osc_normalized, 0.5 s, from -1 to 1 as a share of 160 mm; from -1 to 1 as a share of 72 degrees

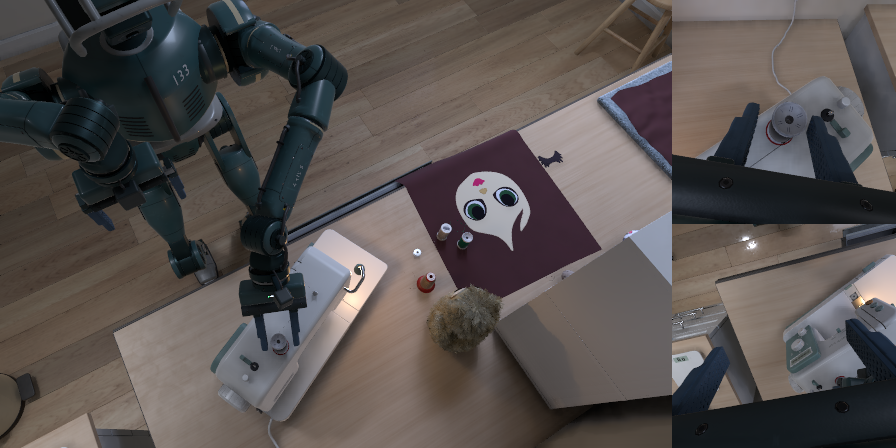R 406 -97 515, 0 0 -100, 0 100 0, 110. L 665 1 336, 65 -25 -72, -35 -94 1, 46. Camera 841 -11 1208, -34 22 -91, 49 87 3

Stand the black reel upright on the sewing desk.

[0.000, -0.001, 0.000, 0.000, 0.000, 0.000, -1.00, 0.024, -0.010, -0.018, -0.006, -0.003, -0.001, 0.24]
